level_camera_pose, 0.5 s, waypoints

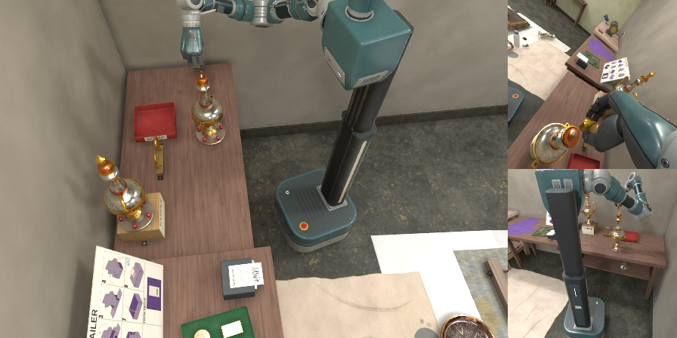R -199 996 1054, 0 100 0, 2 0 -100, 22, tips 15 27 124, 23 64 125, 6 63 125, -10 43 56, -22 42 51. Base. Camera 2165, 0 86 52, 100 0 0
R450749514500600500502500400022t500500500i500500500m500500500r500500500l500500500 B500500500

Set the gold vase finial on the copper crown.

R450750517500600501528500404007t501520494i499492497m500488495l501499500
